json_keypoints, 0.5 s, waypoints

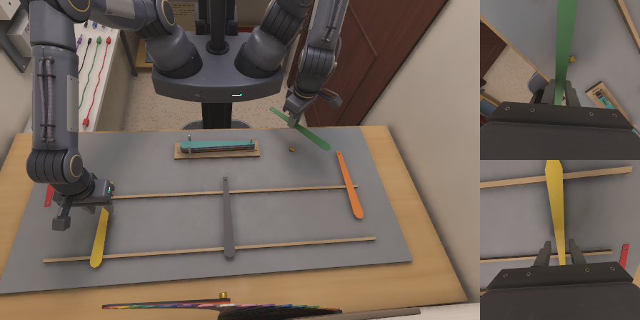R 578 -327 874, 0 0 -100, 0 -100 0, 35. L 341 223 922, 0 1 -100, 68 -74 0, 19. Base. Camera 857 -36 1552, -52 10 -85, 8 99 7
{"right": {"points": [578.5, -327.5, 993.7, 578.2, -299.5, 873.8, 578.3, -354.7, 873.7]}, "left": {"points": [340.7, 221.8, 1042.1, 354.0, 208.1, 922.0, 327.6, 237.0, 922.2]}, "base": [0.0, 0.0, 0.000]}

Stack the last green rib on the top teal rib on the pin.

{"right": {"points": [578.2, -327.6, 993.9, 578.0, -299.6, 874.0, 578.1, -354.8, 873.8]}, "left": {"points": [353.3, 157.2, 1042.0, 354.5, 140.8, 922.0, 353.1, 174.0, 922.1]}, "base": [0.0, 0.2, 0.000]}
